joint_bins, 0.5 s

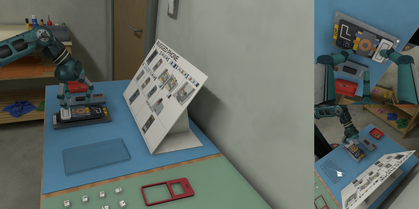R joints -14 5 98 -28 -70 -137, 473 43 68, 5 -1 -100, -89 46 -5, 75, tips 0 -47 152, 39 23 153, -40 23 153. Torso joints 775. Base. Camera 192 -693 498, 61 62 -49, 75 -66 9

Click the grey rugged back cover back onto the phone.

112 179 54 102 101 202 214 128 114 128 140 135 128 117 134 128 128 128 128 128
